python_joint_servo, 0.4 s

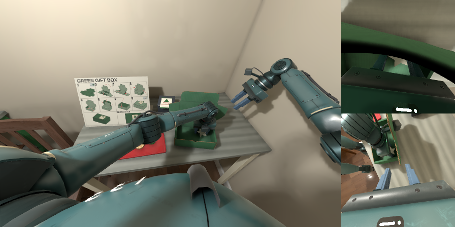R joints 71 29 -50 52 88 -96 -77, 598 -207 1000, -5 50 -86, 100 9 -1, 40. L joints 61 -13 -74 38 49 -76 57, 541 -77 806, 13 0 -99, 9 -100 2, 53. Torso joints 435. Base. Head 12 45. Camera 109 17 1365, 69 15 -71, 21 -98 0
right.servo_j([1.232, 0.503, -0.872, 0.907, 1.533, -1.680, -1.338])
right.gripper.move(0.040)
left.servo_j([1.064, -0.232, -1.297, 0.665, 0.861, -1.323, 0.993])
left.gripper.move(0.053)
torso.move(0.435)
base.move(0.000, 0.000, 0.000)
head.move(0.209, 0.787)

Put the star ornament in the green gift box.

left.servo_j([1.057, -0.238, -1.298, 0.645, 0.856, -1.305, 0.986])
left.gripper.move(0.051)
head.move(0.211, 0.787)
